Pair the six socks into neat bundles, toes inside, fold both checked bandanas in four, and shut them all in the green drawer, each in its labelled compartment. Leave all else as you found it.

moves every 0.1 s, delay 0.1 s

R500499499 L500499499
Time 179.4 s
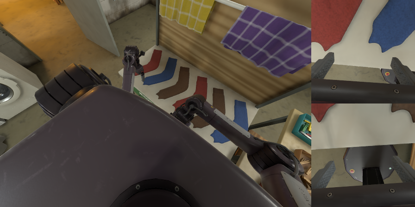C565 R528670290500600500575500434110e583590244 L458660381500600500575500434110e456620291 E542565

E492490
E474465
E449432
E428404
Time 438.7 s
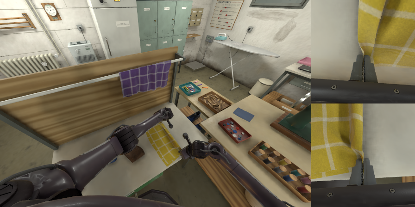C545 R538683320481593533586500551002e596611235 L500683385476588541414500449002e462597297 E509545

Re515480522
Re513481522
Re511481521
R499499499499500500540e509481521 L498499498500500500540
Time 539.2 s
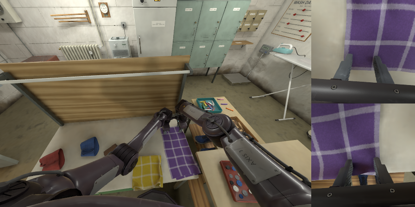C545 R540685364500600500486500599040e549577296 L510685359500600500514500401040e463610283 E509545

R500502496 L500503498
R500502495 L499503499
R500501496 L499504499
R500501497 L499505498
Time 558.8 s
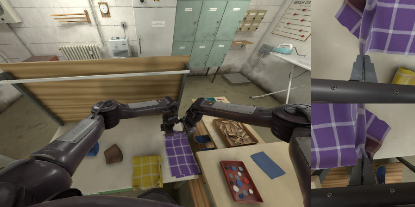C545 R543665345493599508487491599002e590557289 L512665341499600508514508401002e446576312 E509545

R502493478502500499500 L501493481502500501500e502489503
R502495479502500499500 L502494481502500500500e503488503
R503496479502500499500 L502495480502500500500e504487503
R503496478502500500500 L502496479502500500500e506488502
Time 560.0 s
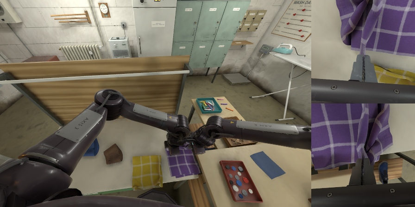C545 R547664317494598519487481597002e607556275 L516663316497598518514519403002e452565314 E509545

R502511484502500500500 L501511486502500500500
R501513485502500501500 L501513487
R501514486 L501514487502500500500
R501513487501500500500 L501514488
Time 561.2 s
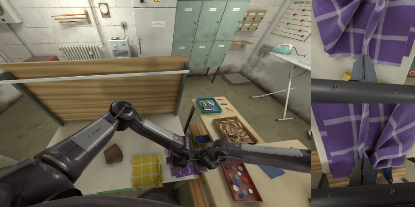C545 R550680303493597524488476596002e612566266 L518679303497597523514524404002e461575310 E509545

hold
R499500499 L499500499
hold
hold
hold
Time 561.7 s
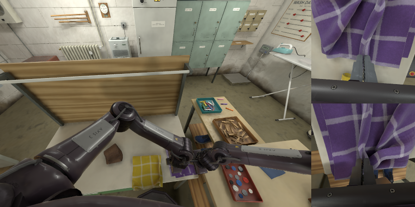C545 R550681302493597524488476596002e612567266 L518680303497597523514524404002e461576310 E509545

hold
hold
R499499500
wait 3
R499499499500500499500 L499500499
R499499498499500499500 L499501499499500500500
R499500497498500500500 L499503499498500500500
R499501496497500500500 L499504499497500500500
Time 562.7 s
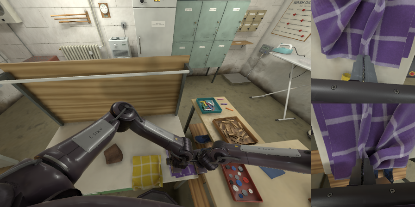C545 R550681302494597523487476596002e612567267 L518681303497597523514523404002e461576310 E509545

R499501495497500499500 L500504498497501500500
R499500496497500499500 L500503499497500499500
R499500497497500499500 L499503499498500499500
R499500498
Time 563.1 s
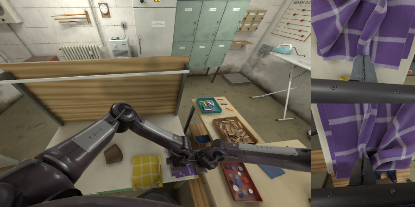C545 R550681301494598519487481597002e611567268 L519682302497598518513519403002e460577310 E509545

L499500498499500500500
hold
L499500499
hold
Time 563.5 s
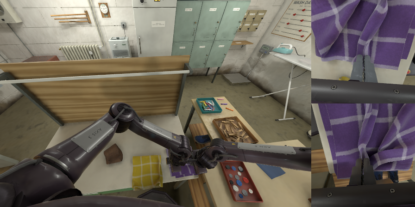C545 R550681300495598517487482598002e610567268 L519683302497599517513517402002e460577310 E509545

hold
hold
hold
L499500500
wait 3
R499499499500500500516 L499500499500500500516
hold
R500500499
R500500499499499500500
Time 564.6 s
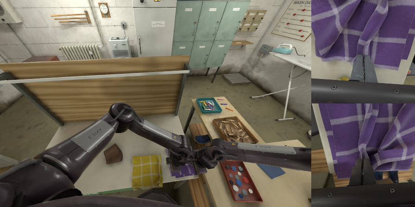C545 R550681300495598517487482598003e610567268 L519683302497599517513517402002e460577310 E509545

hold
R499499499499500500500 L499500498
R499500498 L499500498499500499500
R499500498499500500500 L499500497
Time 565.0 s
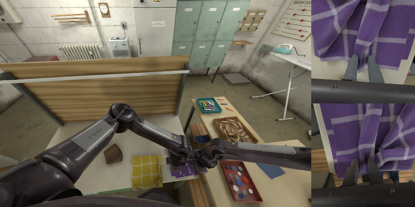C545 R550682300494599516486484598018e610567269 L519683302497599517513517402018e460577309 E509545

R499500496498500500500 L499499496499500500500
R500499495498500500500 L500500495498500500500
R500499494498500500500 L500500494498500499500
R500500493498500499500 L500500492497500499500
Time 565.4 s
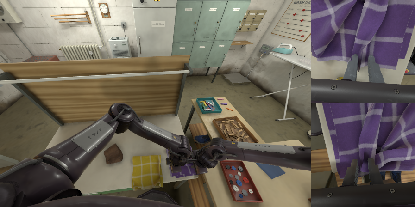C545 R550682299494599513487486598018e610567269 L519684301498599515513515402018e459578309 E509545

R500500493497500499500 L500500492
R500499493 L500500492498499500500
R500499493498500500500 L500500491498500500500
R500500491498499500500 L500500491498500500500
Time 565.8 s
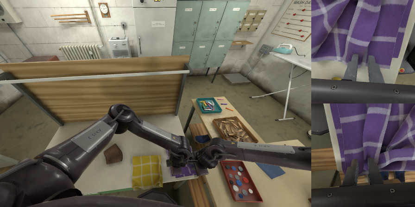C545 R551682296495599510487490599018e610567269 L519684298498599511514511402018e459578309 E509545

R500500491 L500500490498500500500
R500499491499500499500 L500499489
R500499491 L500499489499500499500
R500499491499500500500 L500499490
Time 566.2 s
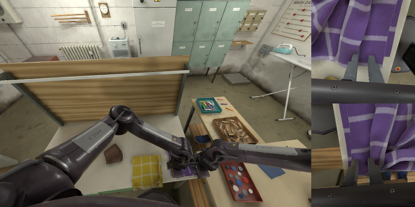C545 R551682293495600507486492599018e611567268 L520684294498600508514509401018e459580309 E509545

R500500490 L500500490
R500500490499500500500 L501500489
R501499490 L501499489499500500500
R501499490 L500499490e504499499
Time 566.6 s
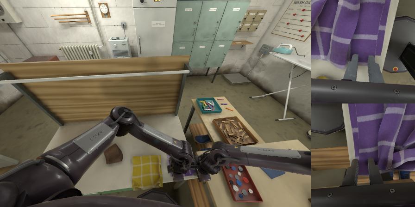C545 R551682290495600506486493599018e612567266 L520684290499600508514508401018e460581308 E509545

R500499491499500500500 L500499490499500500500
R500499491 L500499489
R500498491e502502494 L500498489
R500496491e504504490 L500496490
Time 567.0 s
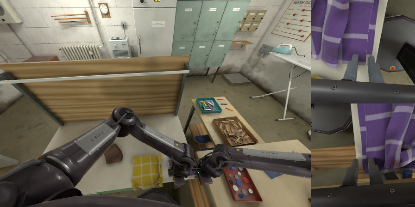C545 R552682285495600505486494599018e613567264 L521684285499600506514506401018e461581307 E509545

R500494491500500499500 L501494490
R500492492 L500492491
R500492493 L500491492
R500493494 L500492494
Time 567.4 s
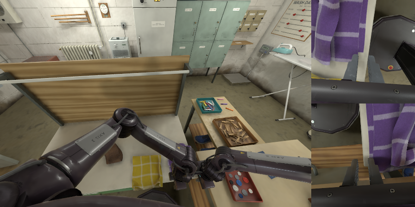C545 R552680282496600505486495599018e615567261 L522682282499600506514506401018e462581307 E509545

R499494495 L499494495499500500500
R499496497 L499496496
hold
R499499499
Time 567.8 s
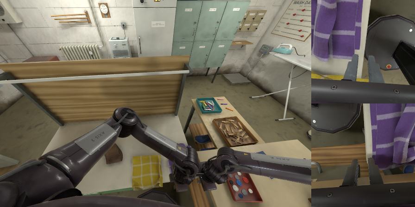C545 R553677280496600505486495599018e616566259 L522679279499600505514505401018e463581307 E509545

hold
hold
R499497501500500500540 L499497500500500500540
R499494503499500500540 L499494502500500500540
R498490505499500500540 L498490505500500499540
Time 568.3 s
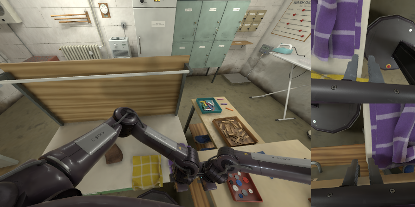C545 R553677281496600505486495599018e616566259 L522678279499600505514505401018e463580307 E509545

R497487508499500500540 L497487507499500499540
R497485511499500500540 L496486510499500500540
R497485515499500499540 L496486511499500500540
R496488517499500499528 L496488514499500500533
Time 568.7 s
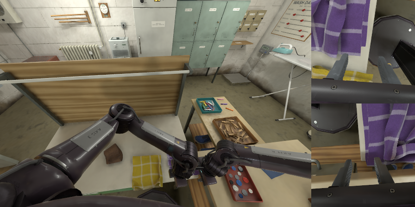C545 R552671285496600503486497599049e616564261 L521673283500600504514504401058e460578309 E509545

R496492519499500500500 L495492516498500500500
R496494521498500500500 L495494518
R496495522 L495495518499500499500
R495496522499500500500 L494497517499500499500e490493504
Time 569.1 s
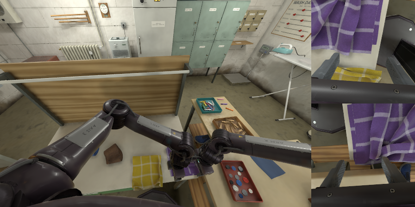C545 R551668292496600501486499599070e613563266 L519670290500600502514502401090e455574312 E509545

R495497521498500500500 L494498517498500500500e492492504
R495497522498500499500 L495499516498500500500
R495498521498500499500e486498518 L495500514497500500500
R495499519497500500500e486497517 L496501512497500499500
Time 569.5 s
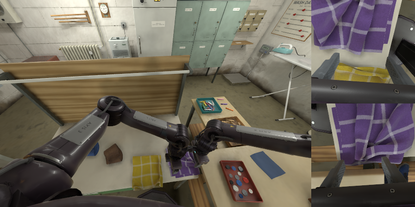C545 R549667304497600498486502599070e608562273 L517669298500600499514499401090e451572313 E509545

R496499516 L497502510498500499500
R498499511499500499500 L497502507
R499499506499500499500 L498500503499500500500
R498499502
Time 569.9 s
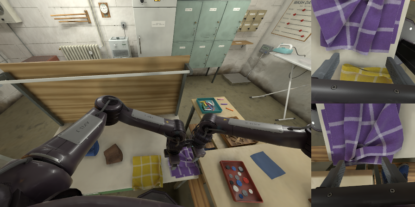C545 R548667310497600494486505599070e604562278 L516670302501600496514496401090e449571313 E509545

hold
hold
R499499501500498500493 L499500500500499500493
R499499503500496500500 L499500500500497500500
R499499507501493500500 L500500501501494500500
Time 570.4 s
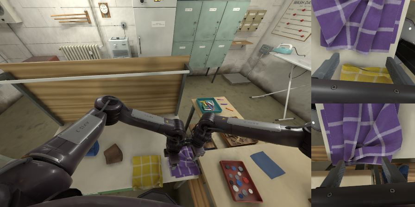C545 R548667311497600494486506599070e603562279 L516670302501600495514495401090e449572314 E509545

R499499509501490500500 L501500501501491500500
R500498512501487500493 L502500501501489500493
R500498514501485500500 L501500502501488500500
R500498515502485500493 L501500502501488500493
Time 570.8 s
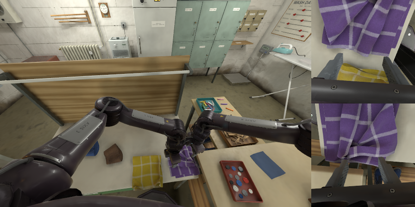C545 R548667315498600495470505595056e601561281 L517670303501600496527496404076e449573313 E509545

R499498514502485500500 L502500502501487500500
R499498514501485500493 L502500501501487501493
R500498514501485499500 L501501501501487501500
R500498514502485499494 L501501502501487500500
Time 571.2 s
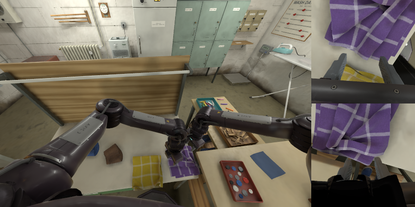C545 R548666322499600496449503586042e598559284 L518671304501600498545498411062e449575312 E509545

R499498515502485500500 L502500502501487500500
R499498515501485500500e489494509 L502500502501488500500
R499498514501485500500 L501500502500488500500e503501499
R500498514502485500500 L501500502500487501500
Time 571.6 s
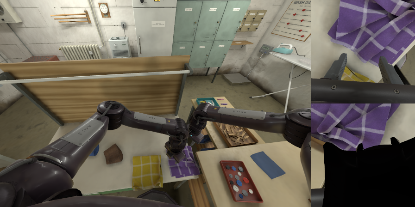C545 R548665329500600498431501572036e594557287 L519671306501600499562499421062e450576312 E509545

R499498514502485500500 L502500501501487500500
R499500511501485500500 L502502500501487500500
R497499510501485500500 L502501502501487500500
R497500508501485500500 L503502502500487500500
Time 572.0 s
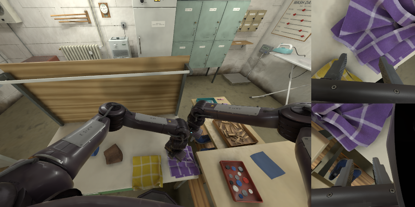C545 R548666335500600500416500554036e590555289 L520672306500600500576500435062e451578311 E509545

R497500506500485500500 L503503501500488500500
R497501505500485500500 L503503501500488500500
R496501506500485500500 L503503502500487500500
R496501506500485500500 L503503501500487500500
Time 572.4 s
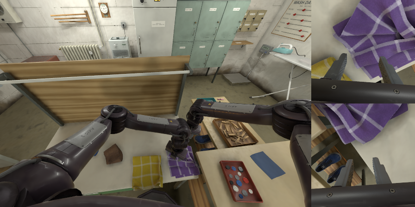C545 R547666338500600500406500533036e587554291 L522673308500600500587500451062e453580310 E509545

R496501505500484500500 L503503501501487500500
R496501505501484500500 L503503502501487500500
R497501505501485500500 L503503501500487500500
R497501505500486500500 L503503501500488500500
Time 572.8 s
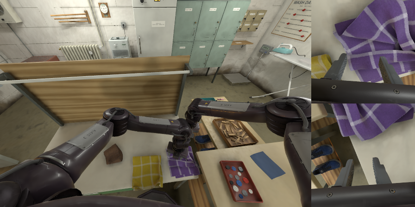C545 R546667341499600500400499509036e584554293 L524675309500600500595501469062e455583308 E509545

R497500505500487499500 L502504501500489499500
R497500503500490499500 L501505501500491499500
R497500502500493500500 L500507500500494500500
R498500501500496500500 L501508499500497500500
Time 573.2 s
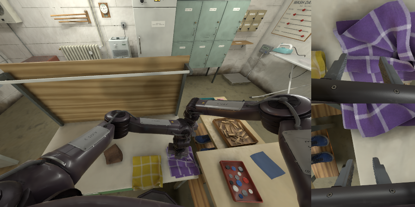C545 R545668343500600500400500490036e580553295 L525677309500600500599500486062e455585307 E509545

R499499499500498500500 L500509500500498500500e505501499
L499510499
L499509499
L499508498
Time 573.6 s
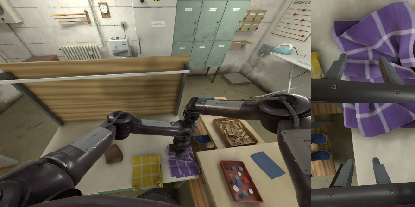C545 R544668344500600500401500486036e580553295 L526681310500600500599500489062e457586306 E509545

L499507496
L499505495
L499502494
L500500492
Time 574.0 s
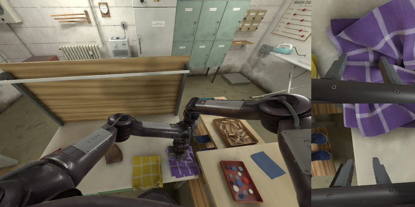C545 R544668344500600500401500486036e580553295 L526685308500600500599500489062e458587305 E509545

L500500491501500500497
L500499490
L499499489500500500500
L499499489
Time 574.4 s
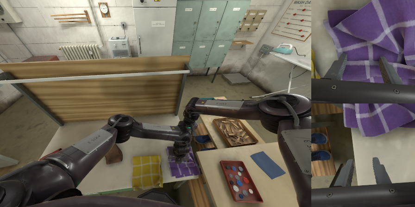C545 R544668344500600500401500486036e580553295 L526685305500600501599500489062e458588305 E509545

L500499489
L500499489
L500499489
L500500489
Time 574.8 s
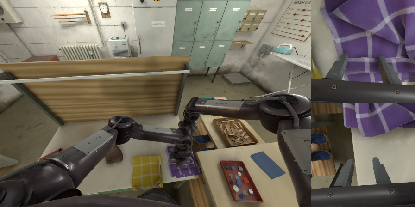C545 R544668344500600500401500486036e580553295 L527685301500600500599500489059e458589304 E509545

L500499489
L500499489
L500499489
L500500488
